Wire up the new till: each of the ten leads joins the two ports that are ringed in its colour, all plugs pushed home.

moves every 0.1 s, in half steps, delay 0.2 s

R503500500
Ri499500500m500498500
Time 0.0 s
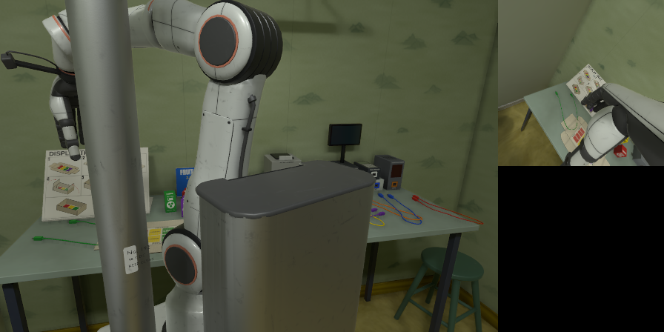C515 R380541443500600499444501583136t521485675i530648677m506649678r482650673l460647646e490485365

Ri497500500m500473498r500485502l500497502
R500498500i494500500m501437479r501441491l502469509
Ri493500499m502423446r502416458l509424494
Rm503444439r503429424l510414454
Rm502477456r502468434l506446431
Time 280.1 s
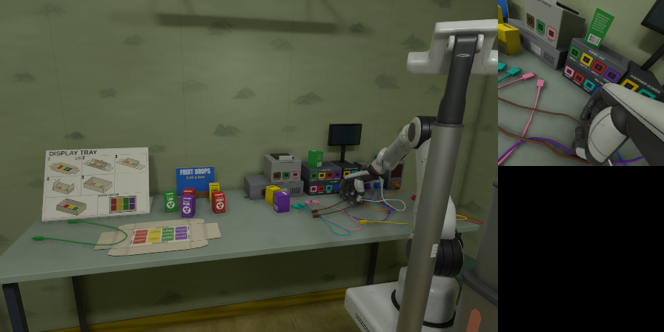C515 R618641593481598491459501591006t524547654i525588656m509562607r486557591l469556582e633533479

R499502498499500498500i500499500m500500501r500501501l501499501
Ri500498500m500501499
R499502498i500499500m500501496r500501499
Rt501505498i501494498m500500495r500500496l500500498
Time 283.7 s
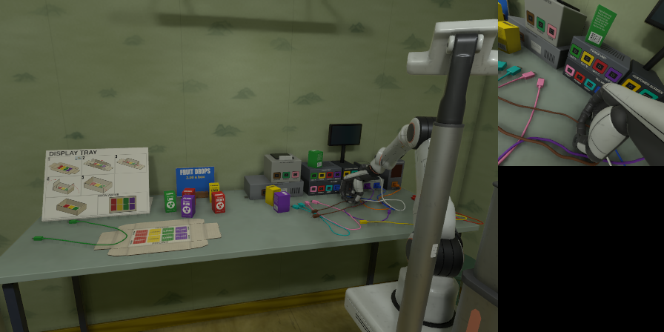C515 R618641593482598489459503591000t525557653i527573655m509562596r486558585l470558577e633534480

Rm500500496r500501497
Rm500501497r499502498
R500500497
R500492497m500501499r499502499
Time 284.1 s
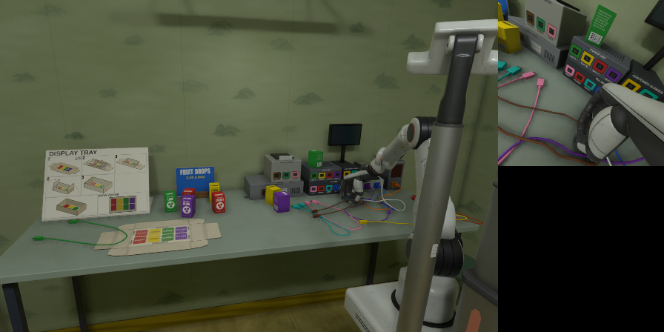C515 R618641593482598489459503591000t525557653i527573655m509563592r486558581l469559573e633534480

R500482497
R500470497
R500472497t501509496i502492496m500500499r500501499l500500499
Rt500505498i501495498
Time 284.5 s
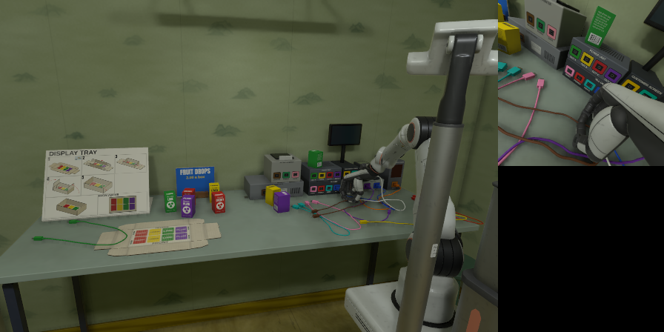C515 R618640593482598488459503591000t525557653i527573655m509564589r485560580l469559573e633534480

R500496500
hold
hold
hold
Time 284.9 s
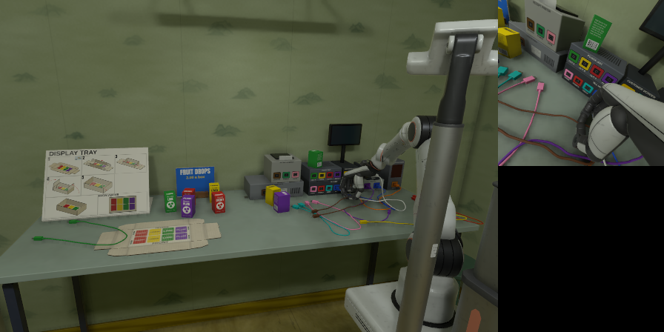C515 R618637593482598488459503591000t525557654i527573656m509564589r486561579l468559572e633533478

hold
R502492496500502500500
R505484496501504502500
R509474496503506500500
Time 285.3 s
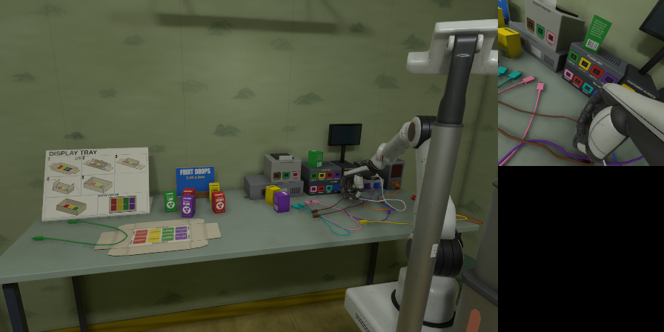C515 R618636593482598488459503591000t525557654i527573656m509564588r486561579l468559572e633533478

R512468493503508500500
R518458491501510502500
R527450492501514502500
R536442491501518502500t501506497i501494497
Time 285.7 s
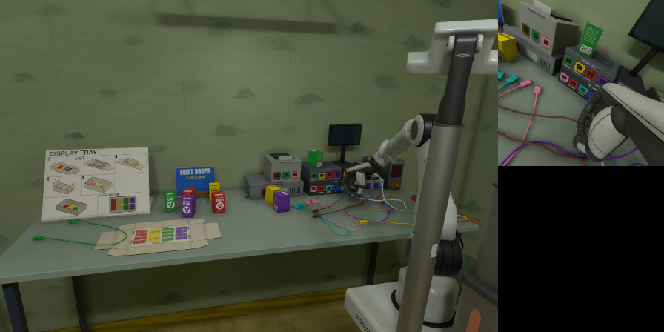C515 R621631593481598491464502593000t525557654i527573656m509564588r486561579l468559572e632531475

R543436487500520503500t501508496i501492496l501500501
R549432485500522503500t501509496i502491495
R553430487500524503500t501511495i502490494
R556430488500526503500t501513494i502488493
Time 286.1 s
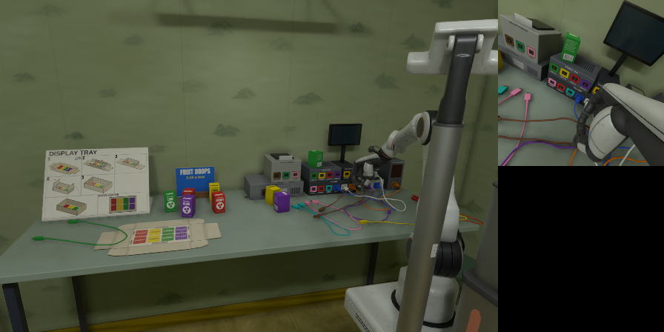C515 R629618591478597494477500597000t525557654i527573656m509564588r486561579l468559572e633528467

R559432488500528503500t501514493i502487492
R554430489498528501500
R552426488498526501500t501514493
R547426489500526500500
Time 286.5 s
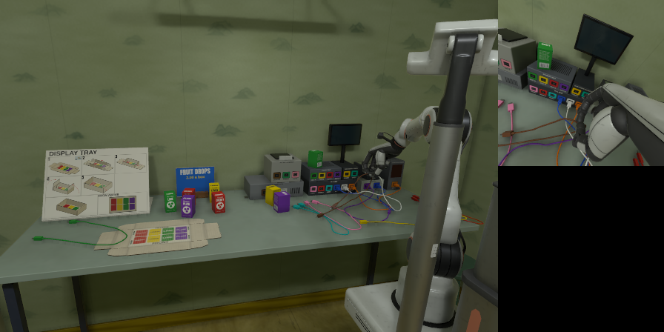C515 R641604589474597499498500600000t525558654i530573656m509564588r486561579l469559572e632526459

R544424489500528500500
R537420489497528500500
R534418489499530498500
R531418491500530500500
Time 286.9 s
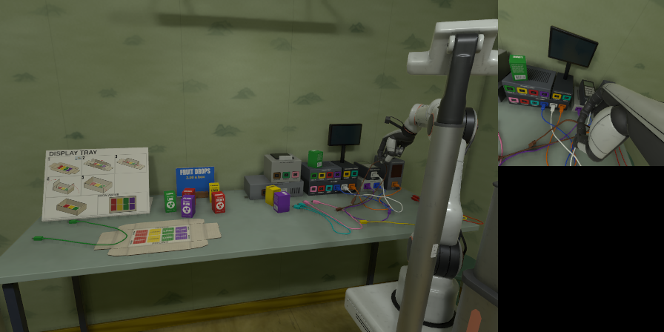C515 R651587587474596505518500598000t524558654i528573656m509564588r486561579l469559572e632524454

R527416489501528502500
R524414489502526503500
R519414488505526506500
R514414489506526508500
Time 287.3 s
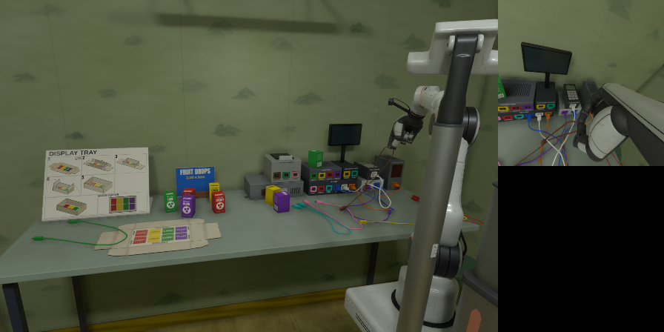C515 R658569586474596511540500592000t524558654i528573656m509564588r486561579l469559572e630524450

R509412488508526511500
R503412488509524516500
R498412487512522516500
R492414486513520518500
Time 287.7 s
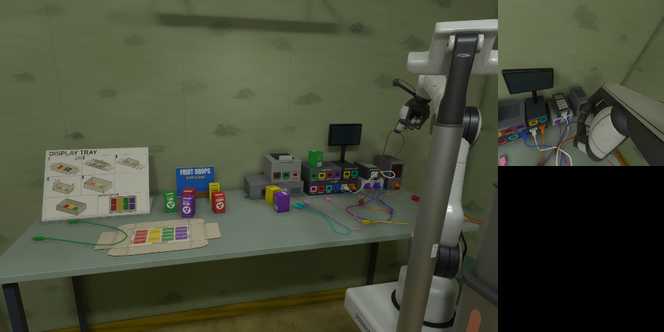C515 R660553585471593520555499583000t524558654i528573656m509564588r486561579l469559572e630523448

R488416487515518516500
R485416487516516518500
R482418486516514518500
R483426488515510516500
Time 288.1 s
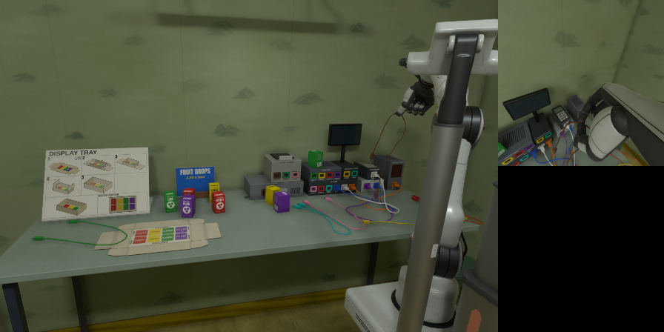C515 R659534583464587535568500573000t524558654i528573656m509564588r486561579l469559572e629523445

R482436489512508513500
R484448492510506510500
R485456494509504508500
R488468494508502507500
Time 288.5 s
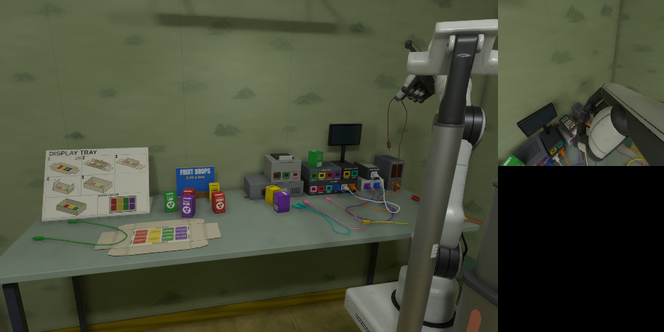C515 R654516581457577548575501566000t524558654i528573656m509564588r486561579l469559572e628523442

R494476495506502505500t502509495i501490494
R498488497t501505498i500494497l500500499
R499494498
Rl501500500
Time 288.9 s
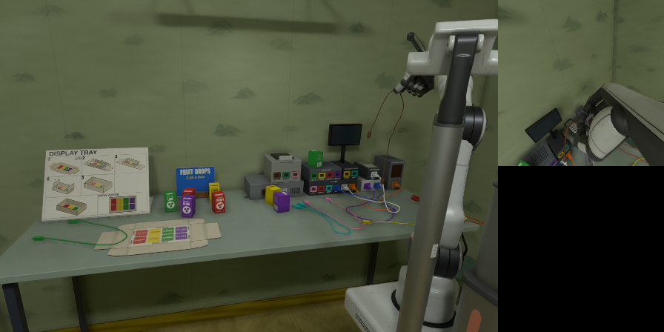C515 R652509580455572553576501564000t524558654i528573656m509564588r486561579l469559572e627523441

hold
hold
hold
R500500500
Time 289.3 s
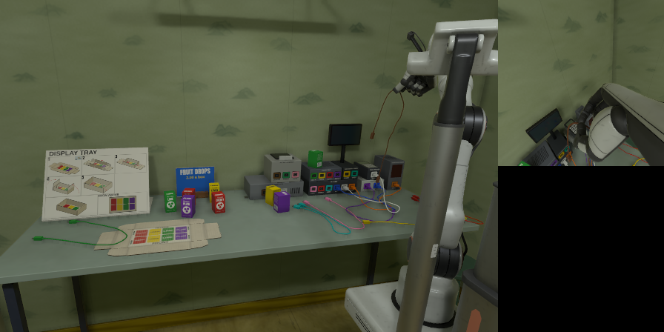C515 R652509580455572553576501564000t523557654i527573657m509564588r486561579l469559572e627523441

hold
hold
R499500498
hold
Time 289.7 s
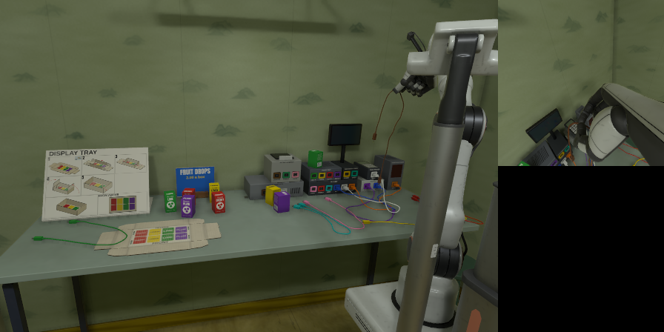C515 R652509581455572553576501564000t523557654i527573657m509564588r486561579l469559572e627523441

hold
hold
hold
hold
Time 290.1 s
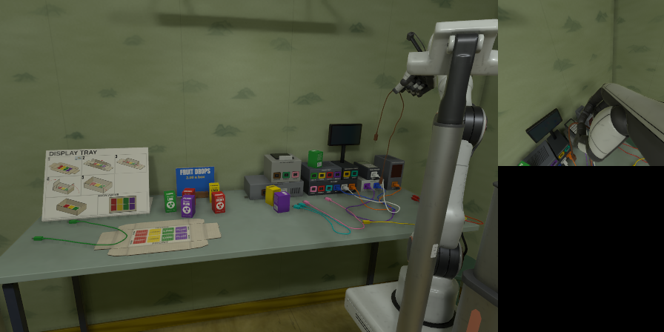C515 R652509581455572553576501564000t523557654i527573657m509564588r486561579l469559572e627523441

hold
hold
hold
hold
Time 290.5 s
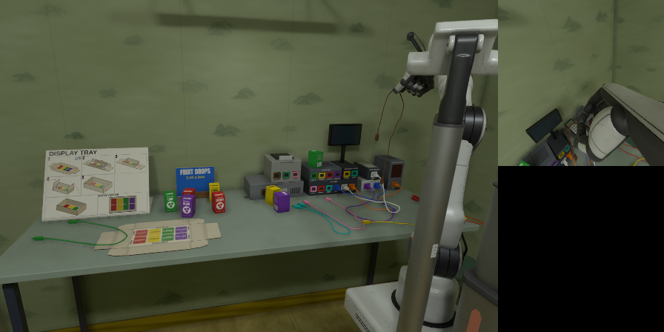C515 R652509580455572553576501564000t523557654i527573657m509564588r486561579l469559572e627523441

hold
hold
hold
hold
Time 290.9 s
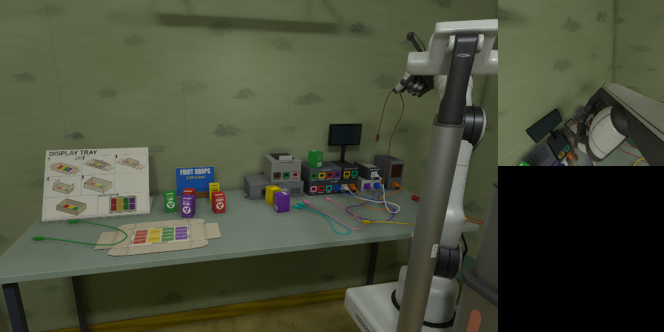C515 R652509580455572553576501564000t523557654i527573657m509564588r486561579l469559572e627523441

hold
hold
hold
hold
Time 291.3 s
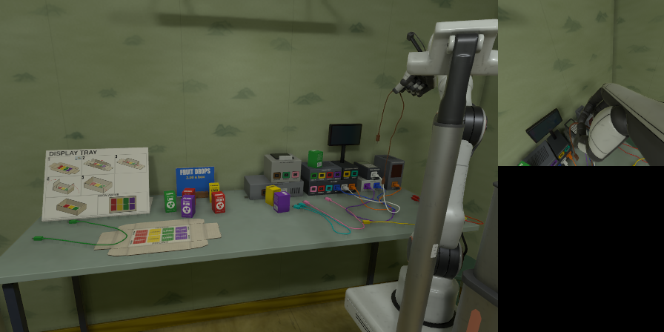C515 R652509580455572553576501564000t523557654i527573657m509564588r486561579l469559572e627523441

hold
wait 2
R498498497
R492498496500498500500
R484498492
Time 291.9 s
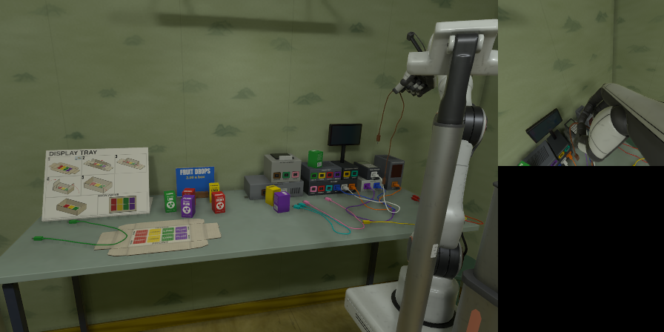C515 R652509580455572553576501564000t523557654i527573657m509564588r486561579l469559572e627523441

R476498491500498500500
R468496487500496500500
R462498486499494498500
R452498484499494498500
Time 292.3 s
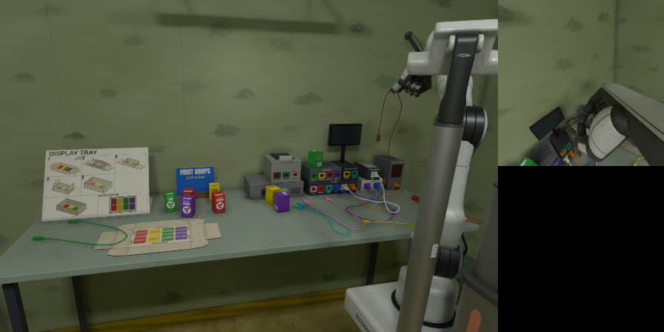C515 R648509579454572552575501566000t523557654i527573657m509564588r486561579l469559572e626522439

R444496480500494500500
R436496476500492500500
R431496475499490498500t502507497i501493496
R419496473497490500500t502506497
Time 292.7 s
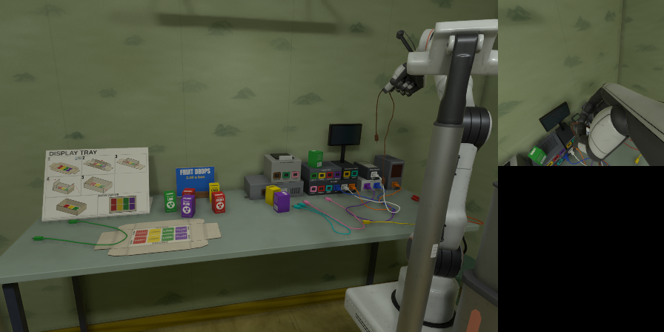C515 R636509575452572550572500569000t523557654i527573657m509564588r486561579l469559572e625523434

R413496471497490500500t502507497
R409494469499488498500t502508496i502492495
R407496470500488500500t502510495i502490494
R404496473498488501500t502511494i502489493
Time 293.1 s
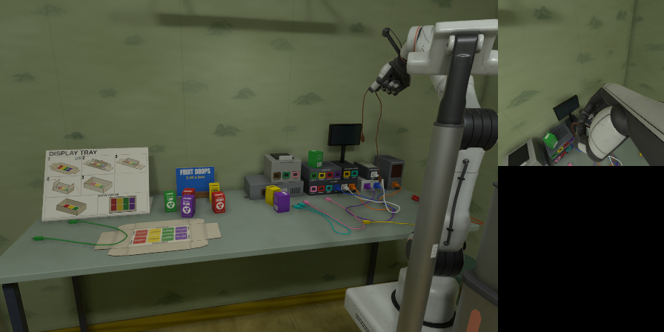C515 R618508569450574546568500574000t523558654i527573657m509564588r486561579l469559572e625523428

R405496474498488501500t503513494i502488493
R403496475500486503500t503514493i503486492
R402498477500486503500
R403500481500488503500
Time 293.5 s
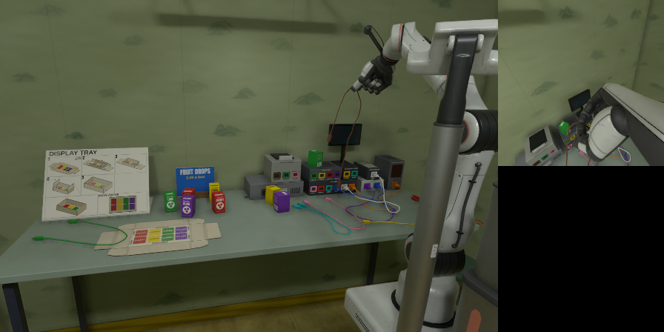C515 R600508564447574542562500578000t523558654i527573656m509564588r486561579l469559572e627523424

R402500484500488503500
R402500484501486504500
R402500487501486504500
R403500488501486504500
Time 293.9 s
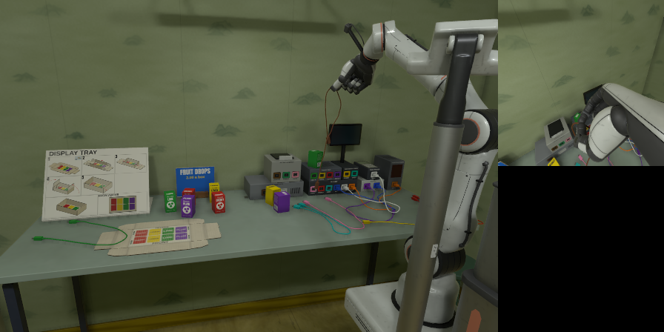C515 R575507558443573537554500584000t523558654i527573656m509564588r486561579l469559572e630523426

R403500491502486506500
R402502494502488506500
R403504498502488506500
R404506503503486508500
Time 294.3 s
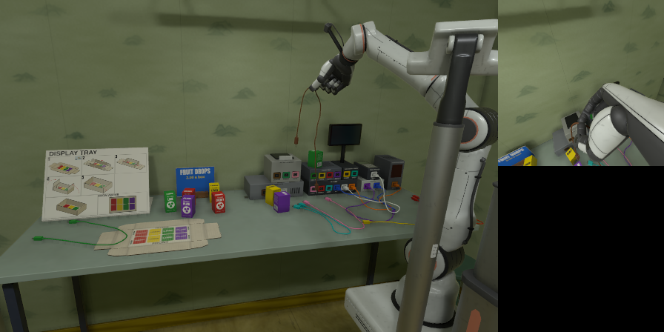C515 R553508555438572532546500589000t523558654i527573656m509564588r486561579l469559572e629523431

R408510507503484508500
R414512515503486508500
R414516523503486510500
R419522526503484510500
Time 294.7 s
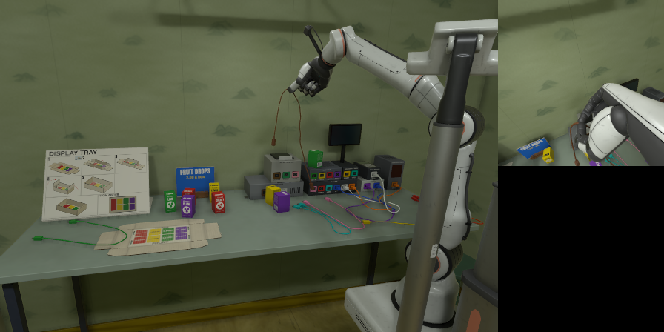C515 R534509555434569528539500592000t523558654i527573656m509564588r486561579l469559572e624522438

R429528529503484508500
R439536529502484506500
R446544528502482503500
R457550526501484502500
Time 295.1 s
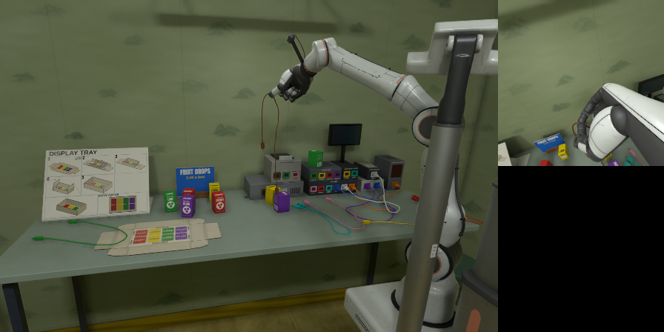C515 R516514560428566521528501596000t523558654i527573656m509564588r486561579l469559572e618523446

R466556521502484499500
R477562515502484496500
R484566509501484494500
R493568498500486490500
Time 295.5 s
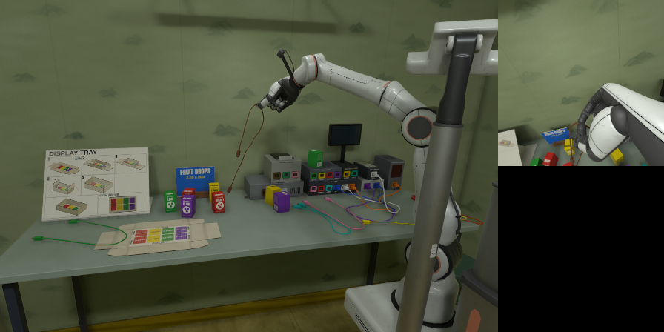C515 R503527565426567511514500599000t523558654i527573656m509564588r486561579l469559572e614524451

R499574488501486484500
R505576476501488482500
R509578466499488478500
R512578456499488476500
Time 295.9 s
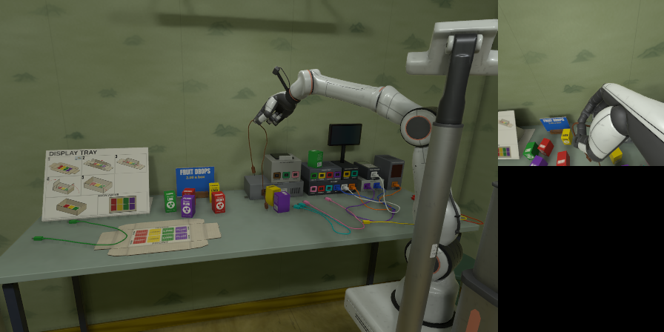C515 R501543563432573503503499600000t523558654i527573656m509564588r486561579l469559572e613525451

R515578451501490474500
R516578445501492474500
R516576442501492474500
R515576441499494476500
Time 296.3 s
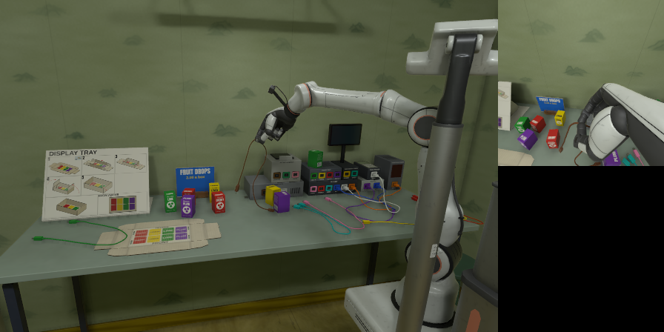C515 R504562553446584498495499600000t523558654i527573656m509564588r486561579l469559572e616524447

R515578441500494477500
R514578442500494477500
R514578442500496480500
R515580441500496480500
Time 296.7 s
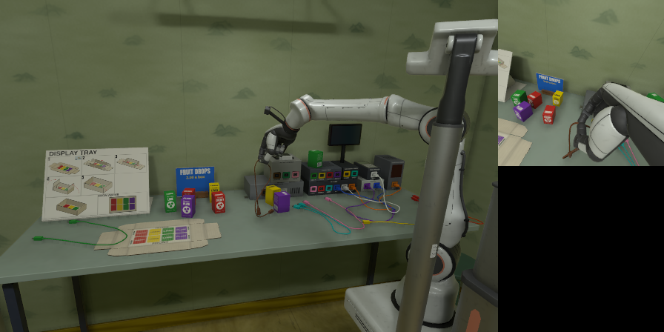C515 R508580540461592497490499599000t523558654i527573656m509564588r486561579l469559572e620523442

R515580441499496483500t503512494i503488493
R514582442501498484500t503514493i503486492
R514580442501498484500t503512494i503488493
R514580442500500487500t503514493i503486492
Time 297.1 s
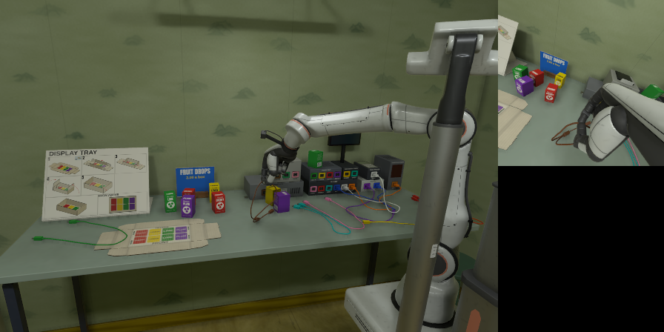C515 R512598527474597497488499599000t523558654i527573656m509564588r486561579l469559572e622523439

R514582442499500488500
R513578445500500490500t503513494i503488493
R512570450500500490500t503514493i503486491
R510562457500500493500t503513494i503487493
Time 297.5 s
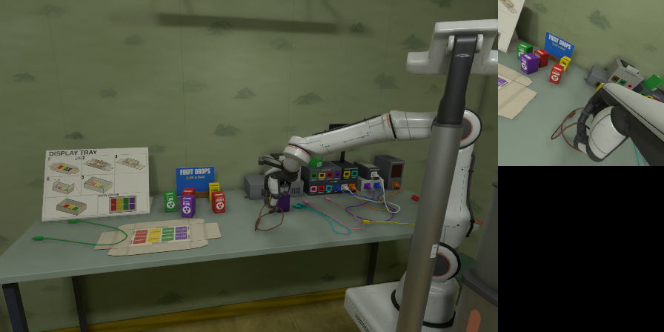C515 R515616515483599498487499599000t523558654i527573657m509564588r486561579l469559572e623523438

R510558460500500493500t503514493i503486491
R509550466498498494500t503512494i503488493
R508540471499498496500t502511495i502489494
R507534477499500496500t502509496i502490495
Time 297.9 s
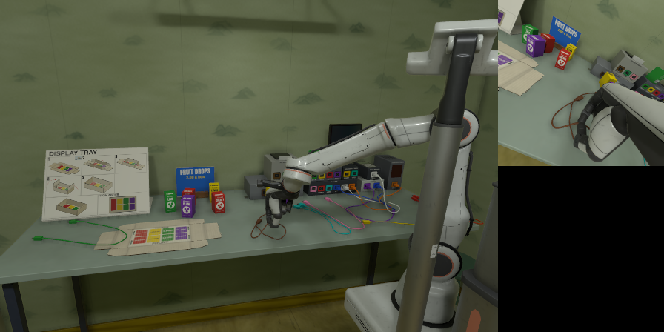C515 R517629505489599499487499599000t523558654i527573657m509564588r486561579l469559572e621523439

R506528478t502506497i501494496
R503522485
R504514489i501493496
hold
